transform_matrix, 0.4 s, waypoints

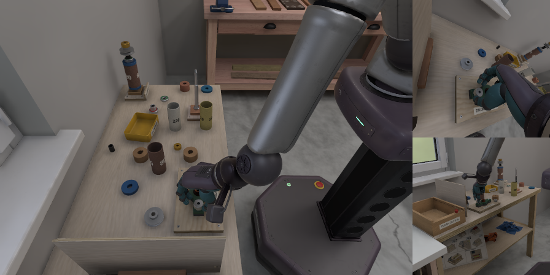R 527 203 60, 2 1 -100, 88 -48 1, 33, tips 15 23 124, 24 70 125, 6 71 125, -10 40 66, -22 39 59. Base. Camera 506 493 572, 0 -71 -70, -100 -1 2
matrix: 0.483 0.876 0.020 0.527 0.876 -0.483 0.008 0.203 0.016 0.014 -1.000 0.060; gripper: 0.033; thumb: 0.015 0.023 0.124; index: 0.024 0.070 0.125; middle: 0.006 0.071 0.125; ring: -0.010 0.040 0.066; little: -0.022 0.039 0.059
base: 0.000 0.000 0.000

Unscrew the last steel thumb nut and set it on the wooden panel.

matrix: 0.724 0.690 0.001 0.521 0.690 -0.724 -0.002 0.203 -0.001 0.002 -1.000 0.057; middle: 0.006 0.072 0.125; ring: -0.010 0.041 0.067; little: -0.021 0.039 0.059
base: 0.000 0.000 0.001
